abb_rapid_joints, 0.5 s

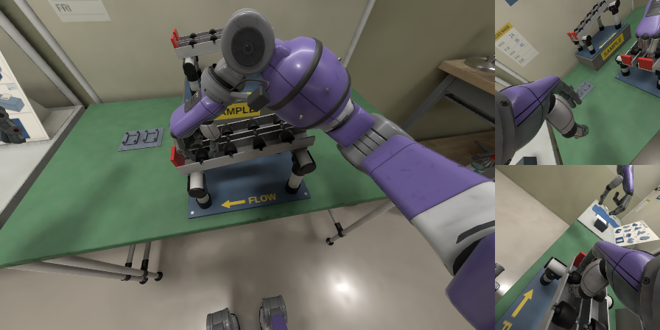R joints 91 23 -50 112 83 -88 -13, 420 36 1007, 1 0 -100, -1 100 0, 13, tips 15 27 124, 15 66 125, 7 45 62, -10 42 56. L joints 152 93 -96 125 94 -78 18, 409 330 1097, 0 0 -100, -96 29 0, 46, tips 15 -16 124, 24 -77 125, 7 -77 126, -10 -40 66. Torso joints 405. Base. Head -11 52. Camera 168 -15 1278, 60 -12 -79, -20 -98 0
T_ROB_R: MoveAbsJ [90.9,23.3,-50.0,111.9,82.6,-87.9,-13.4], vmax, fine, tool0;
T_ROB_R: g_MoveTo 13.3;
T_ROB_R: Set_thumb [15.4,27.0,124.1];
T_ROB_R: Set_index [14.9,65.6,125.3];
T_ROB_R: Set_middle [6.8,45.0,62.3];
T_ROB_R: Set_ring [-10.0,42.4,55.7];
T_ROB_L: MoveAbsJ [151.6,92.7,-96.0,125.2,94.0,-77.5,17.8], vmax, fine, tool0;
T_ROB_L: g_MoveTo 45.5;
T_ROB_L: Set_thumb [14.8,-16.3,124.5];
T_ROB_L: Set_index [23.9,-76.6,125.4];
T_ROB_L: Set_middle [6.6,-77.0,125.5];
T_ROB_L: Set_ring [-9.9,-40.0,65.9];
Set_torso [405.1];
Set_base [0.0,0.0,0.0];
Set_head [-11.4,52.3];

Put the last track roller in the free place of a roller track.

T_ROB_R: g_MoveTo 19.7;
T_ROB_R: Set_thumb [15.1,22.1,124.2];
T_ROB_R: Set_index [14.9,69.7,125.5];
T_ROB_R: Set_middle [6.9,45.0,62.2];
T_ROB_R: Set_ring [-9.9,42.5,55.7];
T_ROB_L: g_MoveTo 45.9;
T_ROB_L: Set_thumb [14.7,-16.6,124.5];
T_ROB_L: Set_index [23.8,-76.0,125.4];
T_ROB_L: Set_middle [6.6,-76.4,125.5];
T_ROB_L: Set_ring [-9.9,-40.1,65.8];
Set_head [-11.5,52.3];
